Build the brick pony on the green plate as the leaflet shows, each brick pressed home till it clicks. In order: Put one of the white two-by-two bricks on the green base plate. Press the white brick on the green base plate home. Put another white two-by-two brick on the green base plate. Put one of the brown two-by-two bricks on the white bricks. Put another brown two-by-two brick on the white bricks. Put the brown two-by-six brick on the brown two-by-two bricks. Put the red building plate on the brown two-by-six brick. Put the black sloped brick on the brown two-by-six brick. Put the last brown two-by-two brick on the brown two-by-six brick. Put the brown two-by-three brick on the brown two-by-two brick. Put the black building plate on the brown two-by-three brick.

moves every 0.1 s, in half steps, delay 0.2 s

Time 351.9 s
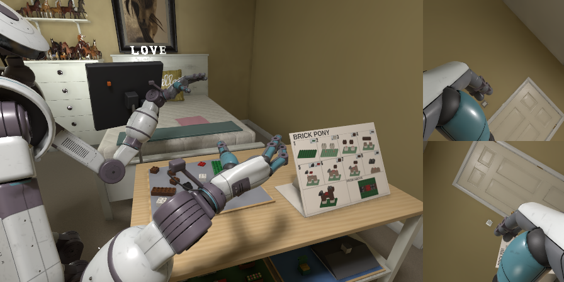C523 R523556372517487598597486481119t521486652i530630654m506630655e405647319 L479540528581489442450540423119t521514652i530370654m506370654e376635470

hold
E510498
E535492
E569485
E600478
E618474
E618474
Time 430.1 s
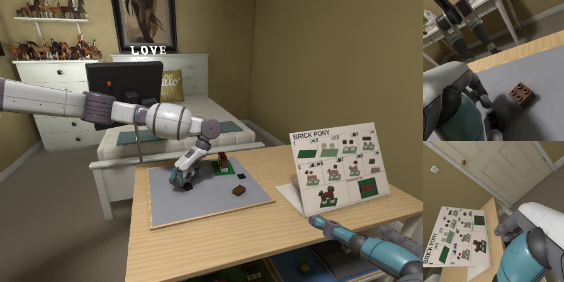C523 R562573319485525596595530508119t521486652i530630654m506630655e450595212 L473631433500600500575500566023t524472633i525412635m508446593e390551447

Lt500501501i500498501m500500501
Lm500500501
Lt500501500
Lt500499500i500502500
L500502500t500495500i500505500
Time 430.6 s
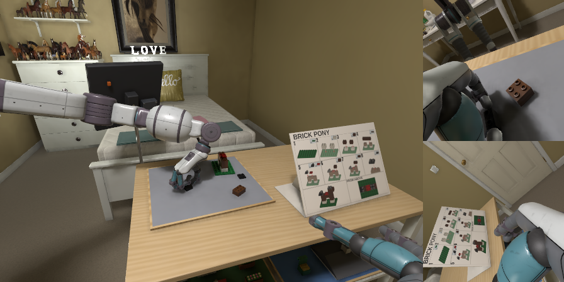C523 R562573319485525596595530508119t521486652i530630654m506630655e450595212 L473633433500600500575500566021t524471633i525413635m508446593e391553446

hold
Lt500496500i501505500
Lt500499500i501505500
Lt500498498i501505498m500500499
Lt501491496i502510495m500501496
Lt502485494i503514493
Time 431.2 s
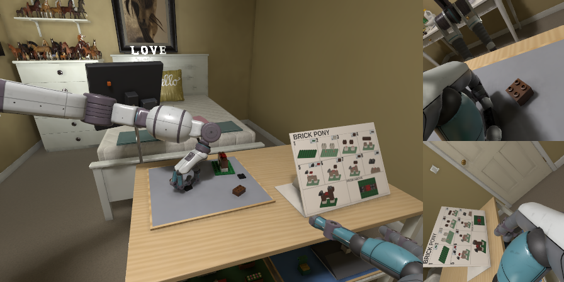C523 R562574319485525596595530508119t521486652i530630654m506630655e450595212 L473633433500600500575500566015t524467634i526418636m508446593e391553446

L500498500500498500500i502513494m500500496
L501486502502494499500t502484495i502516493m500500496
L504476505502488496500m501500496
L508468514504472489500m501500496
L512470523507458480500m500500496
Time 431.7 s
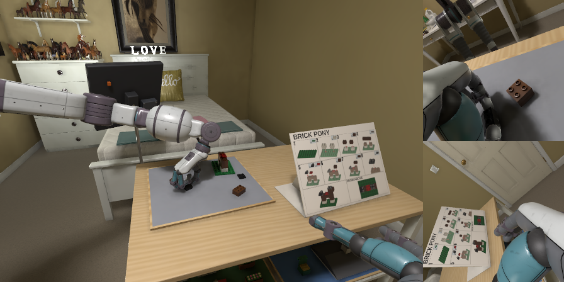C523 R562574319485525596595530508119t521486652i530630654m506630655e450595212 L473632433500600500574500567013t524466633i526419635m508446587e390552447

L517470532508452474500
L521474534507450470500m500500496e427496542
L523476535503450468500e423498540
L523476535501448467500
L523480538499446471500m500498498
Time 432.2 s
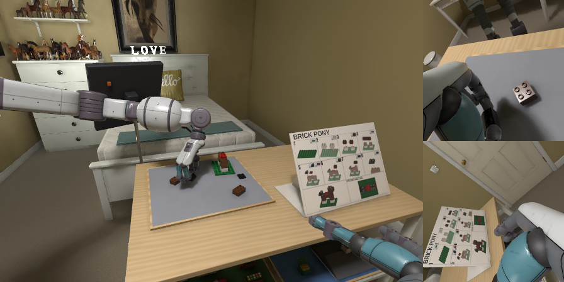C523 R562573319485525596595530508119t521486652i530630654m506630655e450595212 L478624440516598509545484588012t525466633i526420635m509446582e377551456

L525478541494446475500
L528480541487444480500
L531480542484444482500e460512510
L530482540484444485500e466510508
L529482543484444485500e466510505
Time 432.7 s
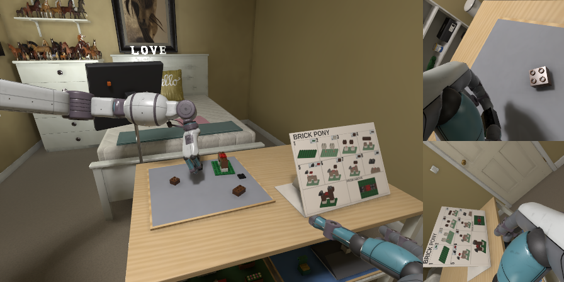C523 R562573319485525596595530508119t521486652i530630654m506630655e450595212 L485618450530594518495482598013t525466633i526420635m509444578e362553462

L529484543482444486500e468514504
L530484540481444484500e472514503
L530486540482442486500e472512503
L532482543484442485500e477508502
L531488542482444486500e483508500
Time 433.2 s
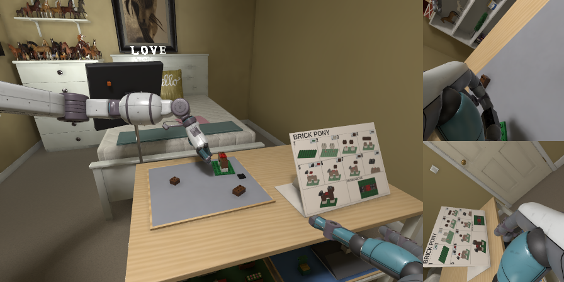C523 R562574319485525596595530508119t521486652i530630654m506630655e450595212 L493614461531593519446500584013t525466633i526420635m509444578e355556463

L531490542482444489500
L532488543479444496500
L535490544477446502500
L537492543476448511500
L537496543475448516500
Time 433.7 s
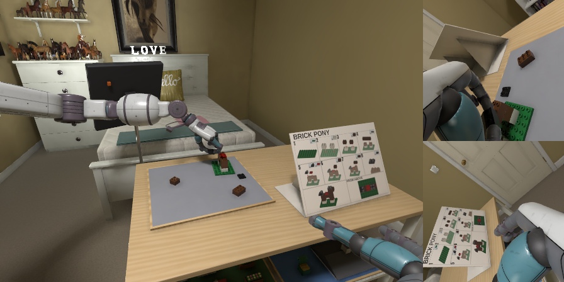C523 R562573319485525596595530508119t521486652i530630654m506630655e450595212 L501610472528594518413517546013t525466633i526420635m509444578e353557463

L534498542477450520500
L531502539480452523500
L527508532484458519500e564472485
L520514523489466516500
L511518514497476510500
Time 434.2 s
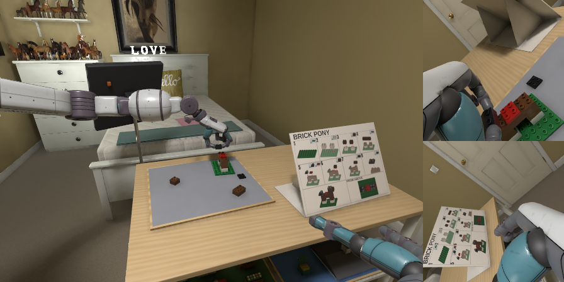C523 R562574319485525596595530508119t521486652i530630654m506630655e450595212 L508610482508600504400508500013t525466633i526420635m509444578e368552460

L505518506501484504500
L501512502501492502500
hold
hold
hold
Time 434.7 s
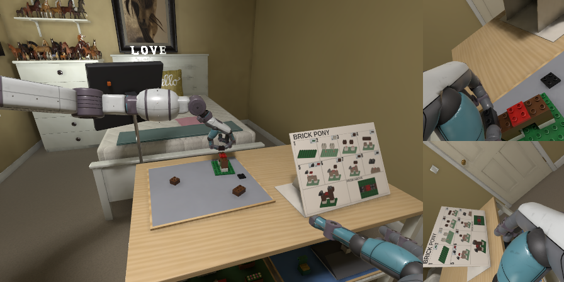C523 R562574319485525596595530508119t521486652i530630654m506630655e450595212 L511614485500600500402500480013t525466633i526420635m509444578e375550457

L500504500502502499500
L500506500
L498510501
L500510500
L500510500
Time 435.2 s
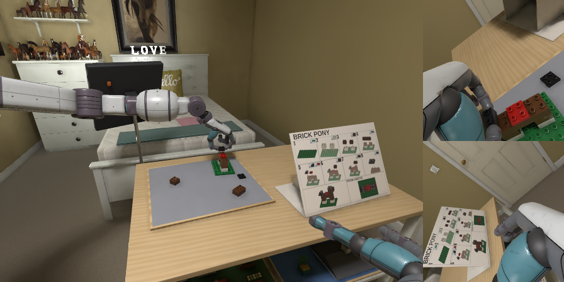C523 R562574319485525596595530508119t521486652i530630654m506630655e450595212 L511614485500600500402500481013t525466633i526420635m509444578e375550457

L500510500
L500512500
L499516498
L499522498
L499526498
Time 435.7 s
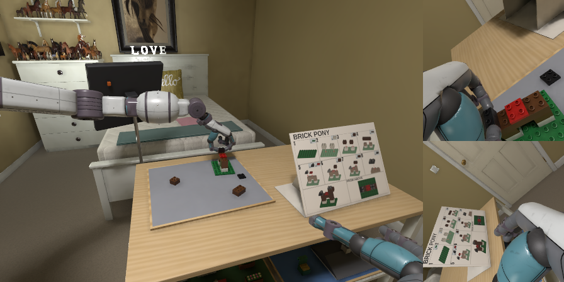C523 R562573319485525596595530508119t521486652i530630654m506630655e450595212 L511616485500600500402501480014t525466633i526420635m509444578e375551457

L502526499
L500522500
L500524500
L500522500
L500518500
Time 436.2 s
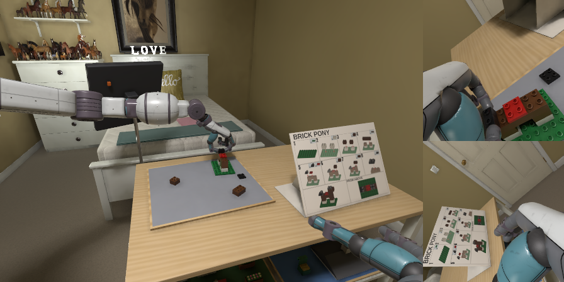C523 R561573318485525596595530508119t521486652i530630654m506630655e450595212 L511618485501600501402501480014t525466633i526419635m509444578e375552456

L500512500
L500508500
L502504499
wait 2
L500502500t500492497i501509497
L500500500t500500499i500501500
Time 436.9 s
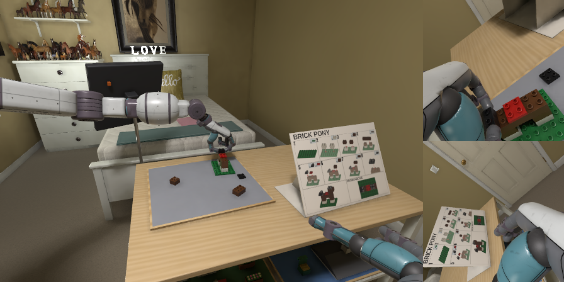C523 R562573319485525596595530508119t521486652i530630654m506630655e450595212 L511618485500600500402500480014t525466633i526420635m509444578e375552456

Lt500501500i500499500
L500498500t500501500
L500496500t500501500i500499500
L500494500t500502500
L500490500t500506501i499495499m500500501
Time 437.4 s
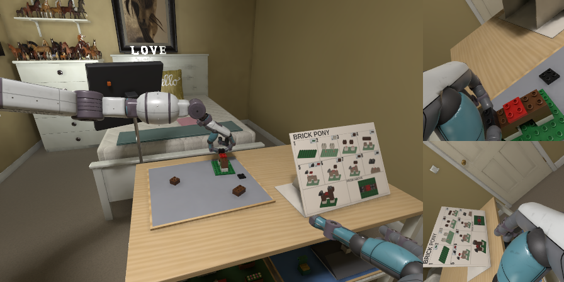C523 R562573319485525596595530508119t521486652i530630654m506630655e450595212 L511617485500600500402500481016t525467633i526418636m509444578e375552456

L499482498t500509501i499490499m500501506
L498468497502502499500t500507500i499492499m500500507
L491460494504504495500t500502499m500500507
L468468481512512483500m500500507e425502533
L443484463523518470500i500500501m500501506e374522542
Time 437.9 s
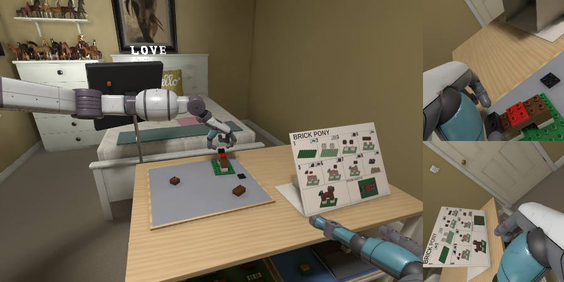C523 R562573319485525596595530508119t521486652i530630654m506630655e450595212 L511612485501600501402501481029t524476634i525409635m509444584e374550458

L416498448530524463500m500501505e345538536
L405500436533530463500e341538521
L396510428524534479500m500500502e362514518
L393520420515538496500e387484519
L393526423509540508500
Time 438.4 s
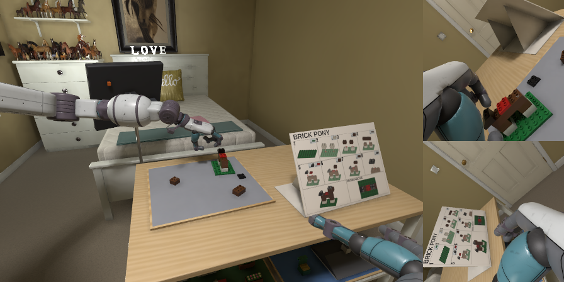C523 R562573319485525596595530508119t521486652i530630654m506630655e450595212 L494608474529593522404529504027t524475633i525409635m509446592e344556466

L394526424506540515500
L402534428496538525500
L415536436483534538500
L436536451477528542500
L454538462475524541500
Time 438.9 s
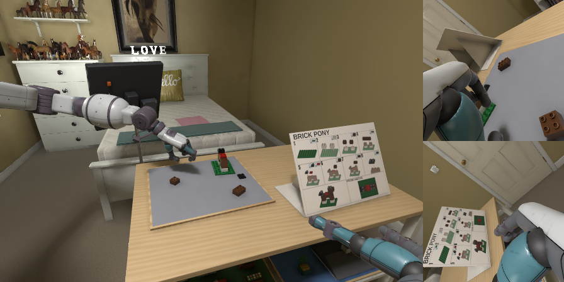C523 R562573319485525596595530508119t521486652i530630654m506630655e450595212 L467615454525595518409517537028t524475633i525409635m509445593e320549470

L474538472480518530500
L488532481487512520500
L494520489
L498508497498502504500
hold
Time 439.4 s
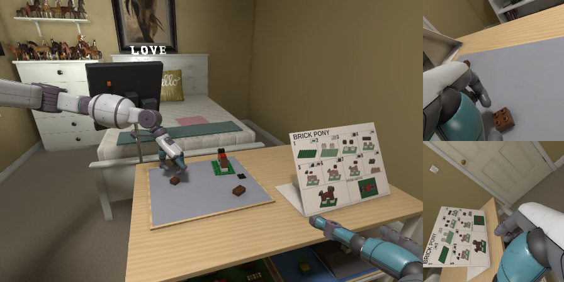C523 R562574319485525596595530508119t521486652i530630654m506630655e450595212 L457624446501600501414501551027t524475633i525409635m509445593e325547471

hold
hold
L508508494t500497500i501504499
L513518488498500501500t500498500i500502499
L514532485t500493499i501507498m500500497e519510496
L508538491t500498500i500501500m499500500
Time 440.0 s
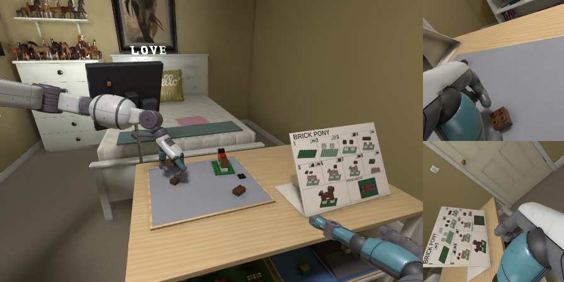C523 R562573319485525596595530508119t521486652i530630654m506630655e450595212 L457624445500600500414500551027t524475633i525409635m509445593e327548470

L505534496t500498500i500503500m500500499
L502524499t500494499i501506499m500500497
L500510500t500501501i500499501m500500501
hold
Li499495501
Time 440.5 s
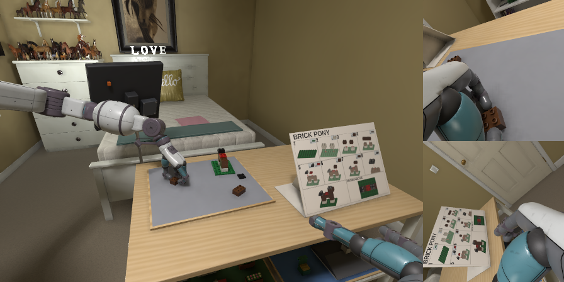C523 R562574319485525596595530508119t521486652i530630654m506630655e450595212 L460633443500600500414500551018t525469633i526415634m509445591e330551469

hold
Lt500498500i500502500
Lt500495499i501505500
hold
Lt500496500i501505500
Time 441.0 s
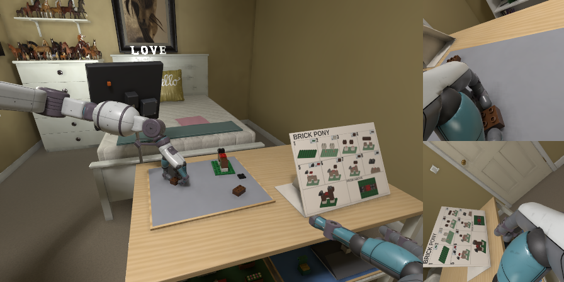C523 R562574319485525596595530508119t521486652i530630654m506630655e450595212 L459633443500600500414500551020t524470634i525413635m508445593e330551469

Li500505500
Lt500500499i500503499
Lt500494497i501508496m500500496
Lt501487494i502513493
L501498502500498500500t501486495i502513494m500500496
